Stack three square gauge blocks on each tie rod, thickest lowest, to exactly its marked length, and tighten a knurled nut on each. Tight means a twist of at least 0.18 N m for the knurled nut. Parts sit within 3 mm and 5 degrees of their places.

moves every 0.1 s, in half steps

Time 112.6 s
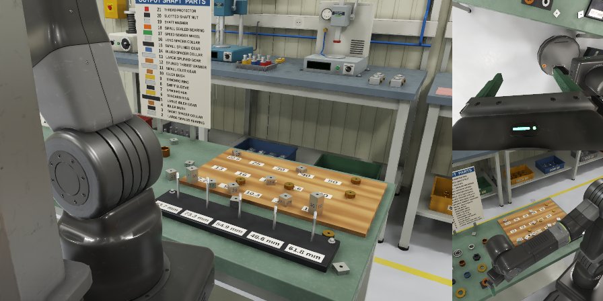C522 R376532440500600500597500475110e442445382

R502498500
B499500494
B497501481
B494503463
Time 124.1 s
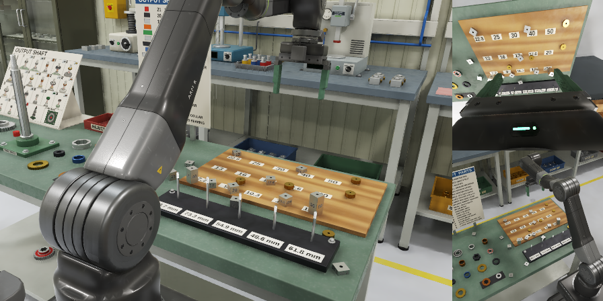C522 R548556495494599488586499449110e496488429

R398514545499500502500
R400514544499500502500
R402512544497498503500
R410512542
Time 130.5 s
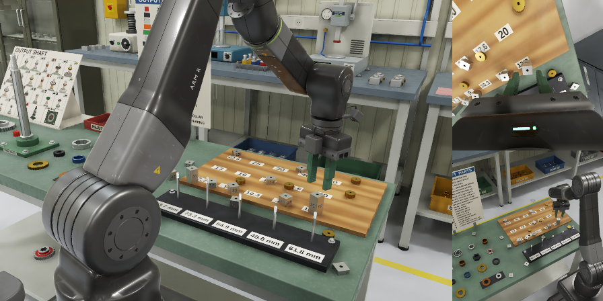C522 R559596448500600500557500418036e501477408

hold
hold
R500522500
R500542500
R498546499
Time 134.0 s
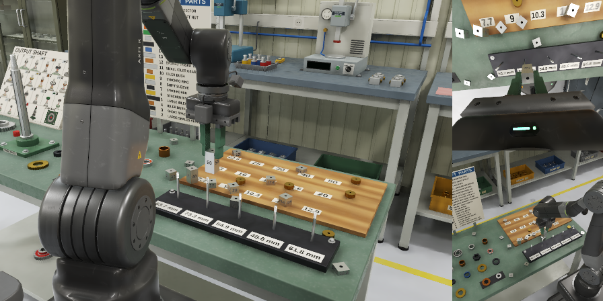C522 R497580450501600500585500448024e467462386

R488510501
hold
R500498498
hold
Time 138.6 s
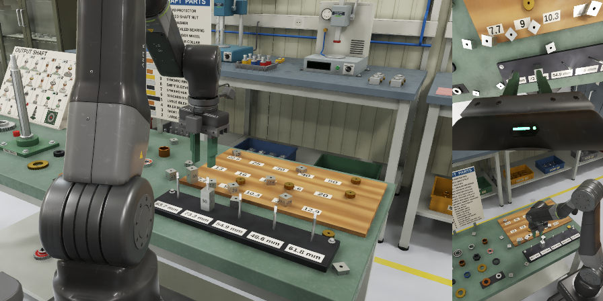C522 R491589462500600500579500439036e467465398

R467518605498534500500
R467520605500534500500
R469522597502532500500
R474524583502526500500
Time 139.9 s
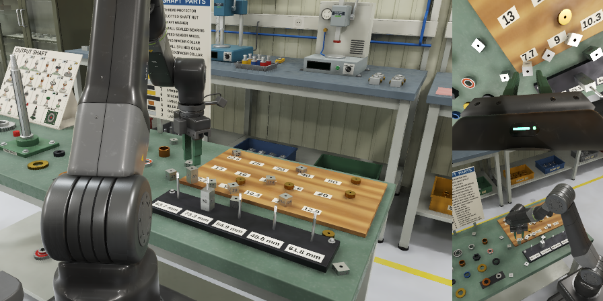C522 R483602488500600500558500418036e465478424

R500548498
R500534498
R499518496
hold
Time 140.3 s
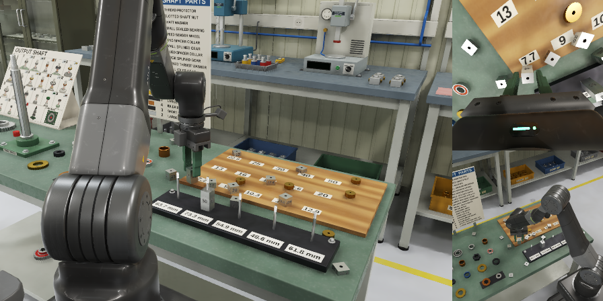C522 R483609488500600500558500418036e465481429

hold
R501498498502500500464
hold
hold
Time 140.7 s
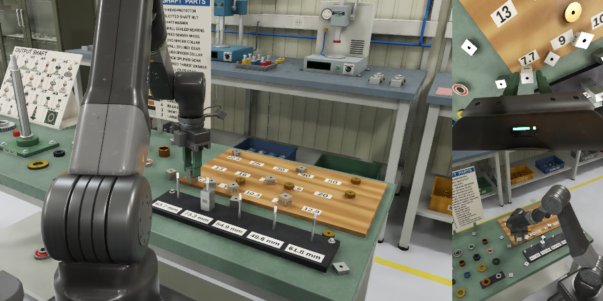C522 R483609488500600500558500418036e465481428

hold
hold
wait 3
R499472494
R497444488500498500500
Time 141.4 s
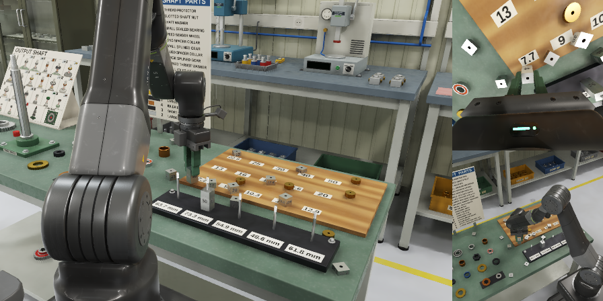C522 R483607488500600500558500418024e465480427

R492424467500488500500
R488422445500474500500
R483432424500468500500
R480446414498466500500
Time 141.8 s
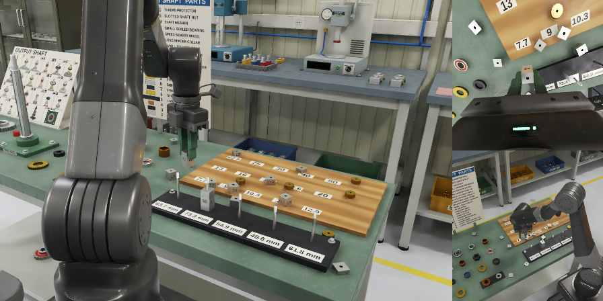C522 R481592477500600501570500428024e463470411

R480460414498466500500
R483472424500466500500
R489490447500474500500
R493506473498484500500
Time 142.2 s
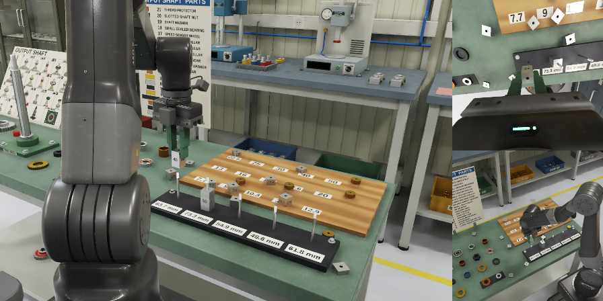C522 R477586462500600501585500447024e462464396

R498510492498492500500
hold
R501498498
hold
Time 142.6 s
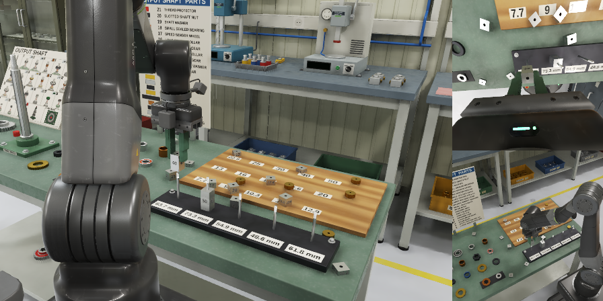C522 R477587461500600500586500450024e462465396

hold
hold
R500504498
R500508498
R500512500
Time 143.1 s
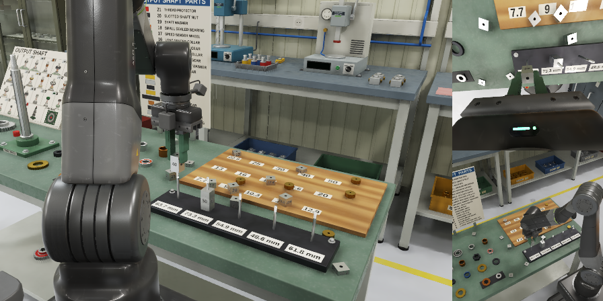C522 R477588461500600500586500450024e462465397

R500518500
R500540498
R500562498
R500574498
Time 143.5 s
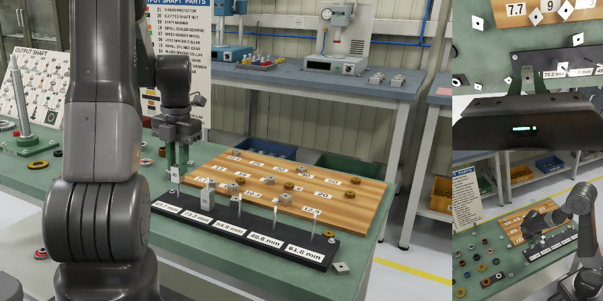C522 R477597461500600500586500450024e462467404

R501572498
R501546498
R500518498
R500502498
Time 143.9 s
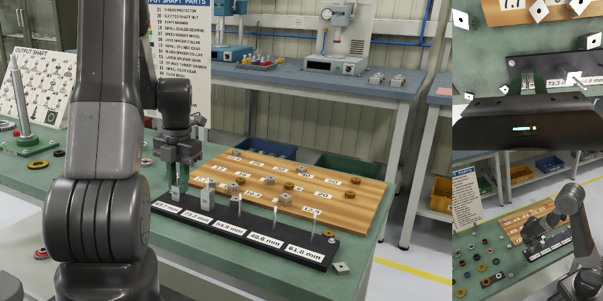C522 R477608461500600500586500450024e461471413

hold
hold
R500500498500500500515
R500500498500500500512
hold
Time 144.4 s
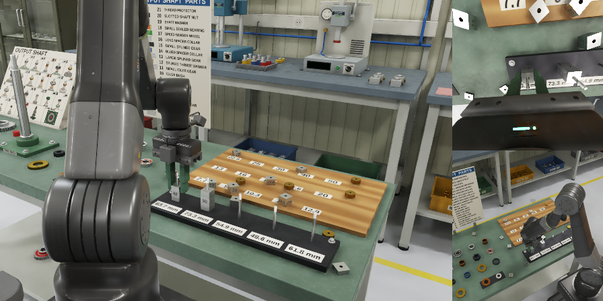C522 R477608461500600500586500450037e461471413

hold
hold
hold
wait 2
R501472498
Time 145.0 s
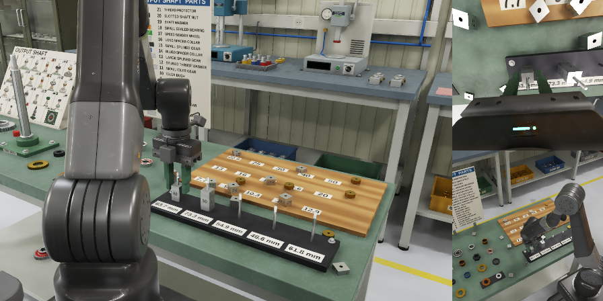C522 R477607461500600500586499450036e461472413

R504442499
R519424495500496500500
R539428492500492500500
R569464488500486500500
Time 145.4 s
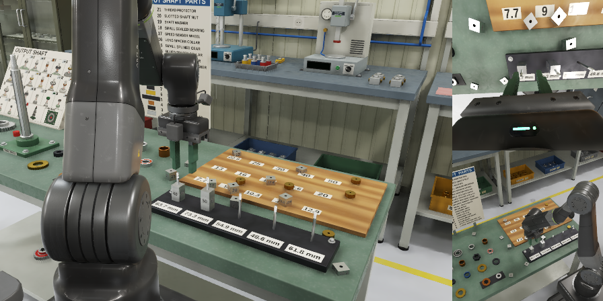C522 R483593460500600500588500453036e463466401

R592504487500482500500
R602526488500480500500
R602528486500478500500
R593530484500480500500
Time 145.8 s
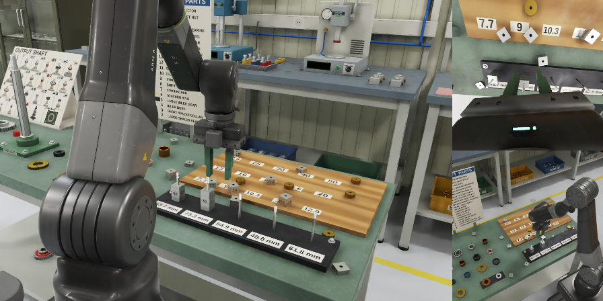C522 R504598458499600500594501467036e472468405

R579532488500484498500
R548532494500490498500
R516530496
R500518498
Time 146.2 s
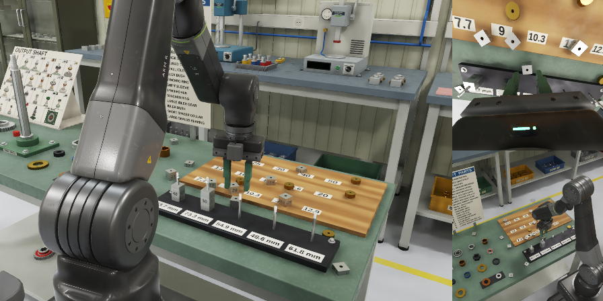C522 R512604456500600500596500473036e479472411

hold
hold
hold
R500520498
R500540498
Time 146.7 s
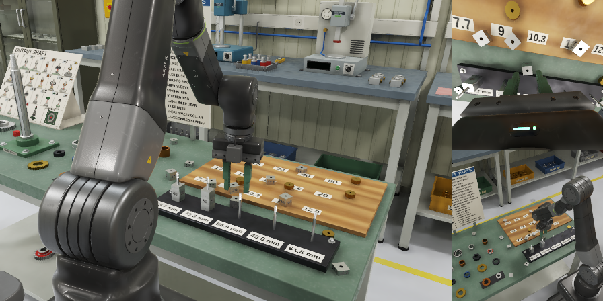C522 R512606456500600500596500473036e479473412

R500540498
R500528498
R500514498
hold
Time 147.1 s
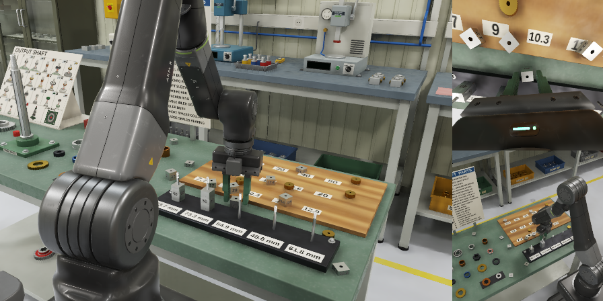C522 R512613456500600500596500473036e481476417

hold
R500498498500500500464
hold
hold
hold
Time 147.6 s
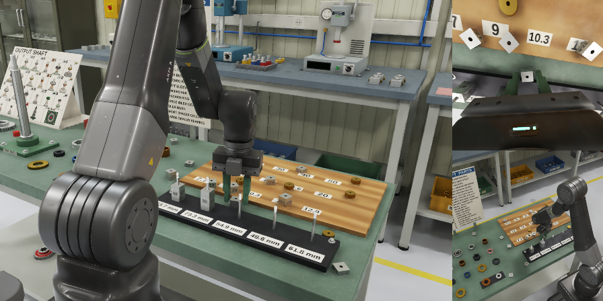C522 R512613456500600500596500473024e481476417

hold
hold
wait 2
R503472495
R510444489
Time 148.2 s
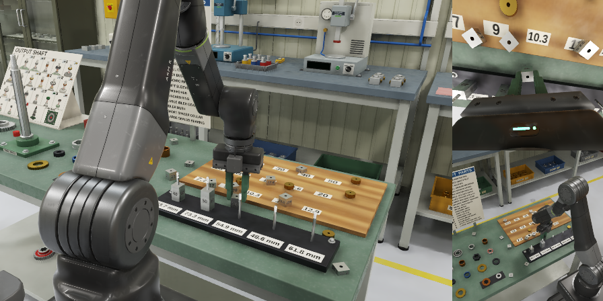C522 R513609456500600500596500473024e481475416

R527428470502506500500
R547430451500510500500
R562444437500512500500
R569458431500514500500
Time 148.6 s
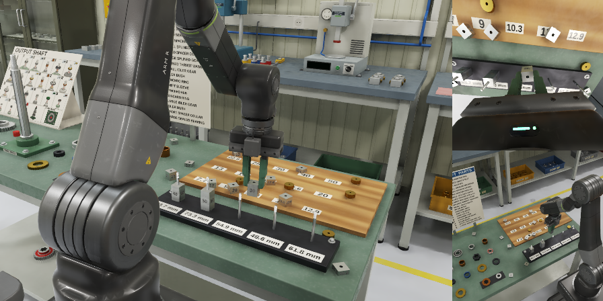C522 R523596445500600500594501466024e481468402

R572466426500514498500
R573470423500514498500
R573472423500512498500
R572472426498512500500
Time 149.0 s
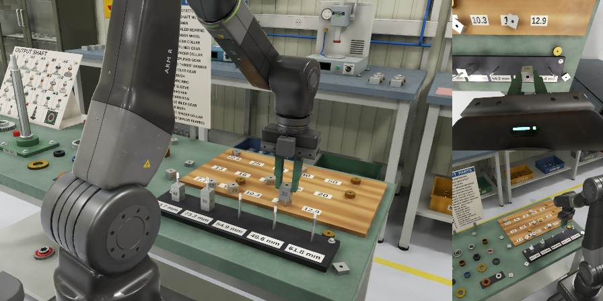C522 R539590429500600501590500457024e485466392

R569476431498512500500
R561484439500512498500
R541498459500510498500
R519510479
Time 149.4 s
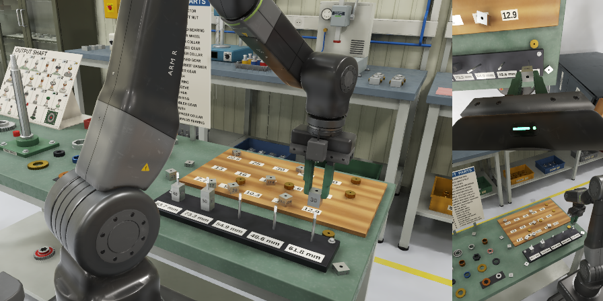C522 R550588419500600501587501450024e489466387

R506510492
hold
hold
R498498500500502500500
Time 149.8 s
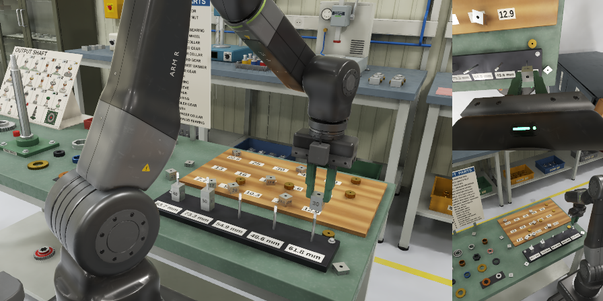C522 R551589418500600500587500450024e491466388

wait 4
R498498499
hold
hold
hold
R498502499
R496508499
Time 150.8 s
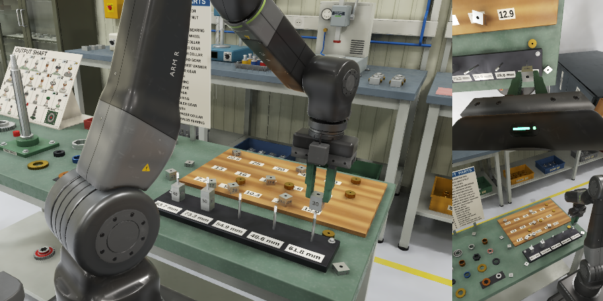C522 R550589418500600500586500449024e491466388

R498512499
R498518500
R498540500
R498562499
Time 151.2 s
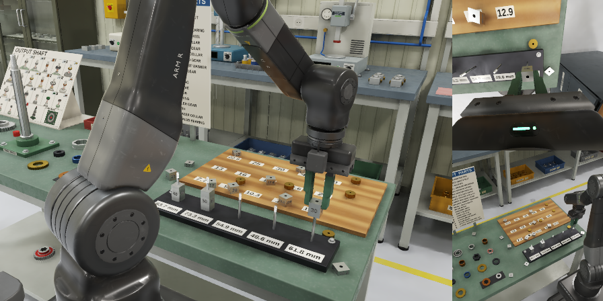C522 R550594418500600500586500449024e494468391

R500572498
R500568498
R498544499
R498518499
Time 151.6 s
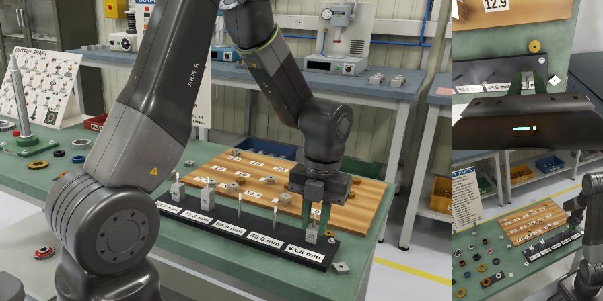C522 R550608418500600500586500449024e502473398

hold
hold
R498500500500500500515
R498500500500500500512
hold
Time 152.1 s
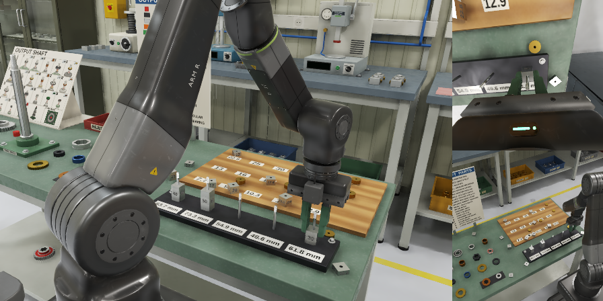C522 R550609418500600500586500449031e502473398

hold
hold
hold
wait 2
R500468498
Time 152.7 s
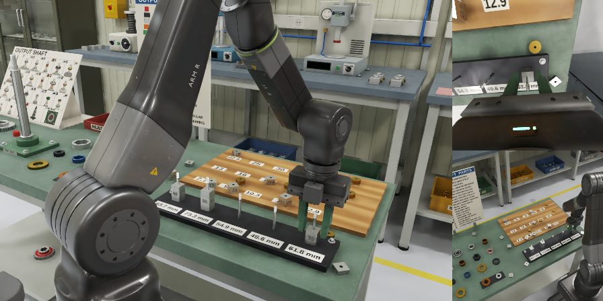C522 R550609418500600500586500449036e502473398

R496436501
R481418515500502500500
R463424534500504500500
R442456556500506500500
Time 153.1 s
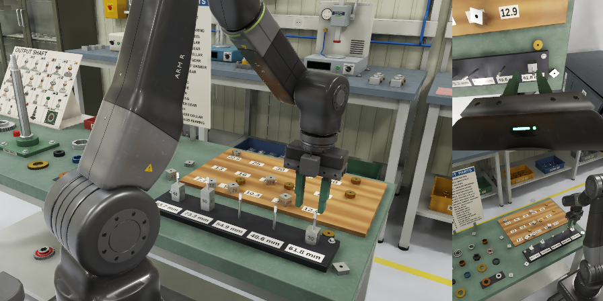C522 R546594422500600500585500448036e491467391

R425490571500510500500
R417508579500512500500
R417510579500512500500
R417510579500510502500
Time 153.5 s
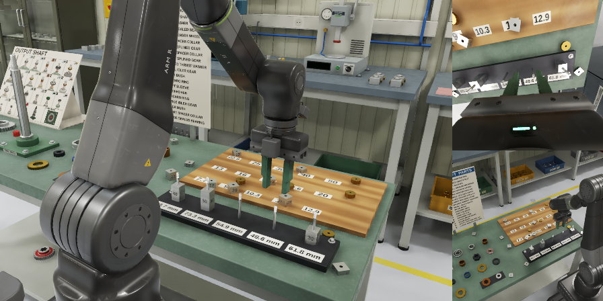C522 R530593438501600499581499441036e483467396

R417510579500510502500
R415512580502510500500
R416512581502512500500
R417510581502512501500
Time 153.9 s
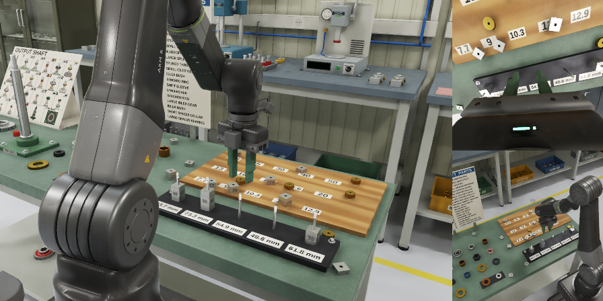C522 R512596455501600500576499435036e476468404

R419510579500510502500
R419510579500510502500
R417510581500510502500
R417510581502512501500
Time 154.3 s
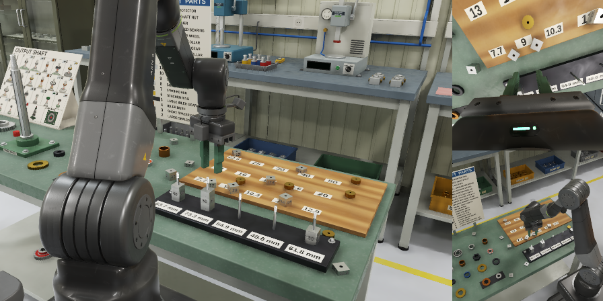C522 R495598472500600499571499429036e470472413

R417510579502512501500
R417510579502510500500
R419510579500510500500
R424512573500510502500
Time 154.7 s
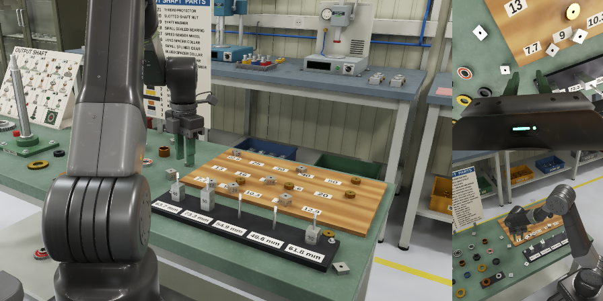C522 R477600489501600499565499424036e461478424

R433516562500508502500
R460524539502506501500
R487528514
R500516498
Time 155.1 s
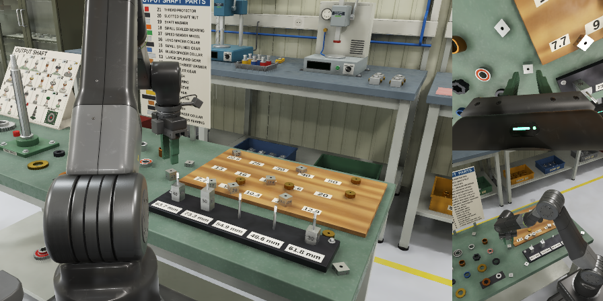C522 R467605498500600500561500421036e457483431

R501504496
hold
hold
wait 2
R503498497
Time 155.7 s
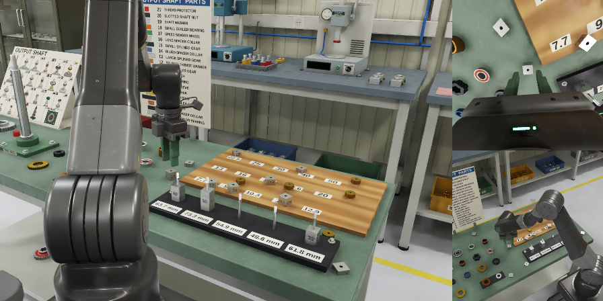C522 R467606498500600500561500421036e457484431

hold
hold
R501496498
hold
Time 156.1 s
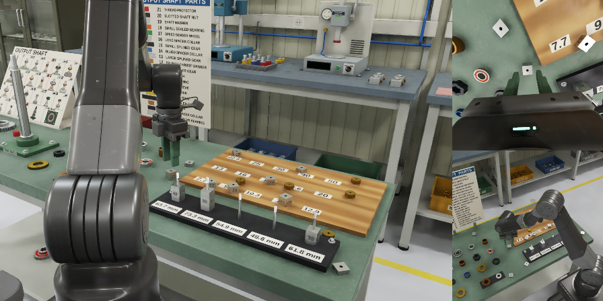C522 R468606498500600500561500421036e457484431

hold
R500522498
R500544498
R501548498
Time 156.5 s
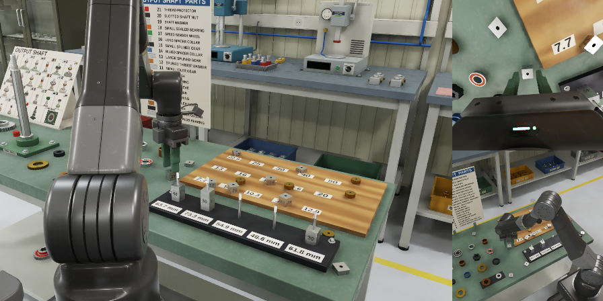C522 R468612498500600500561500421036e457486434

R501532496
R501516496
hold
hold
R500498498500500500464
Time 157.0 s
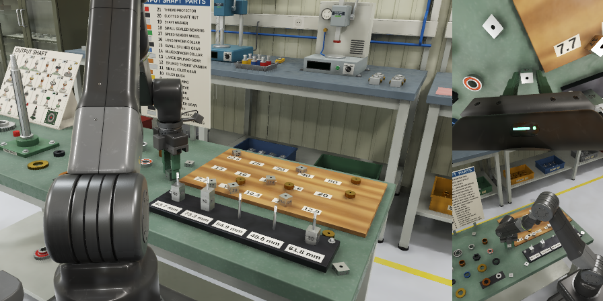C522 R468615498500600500561500421036e457488436

hold
hold
hold
hold
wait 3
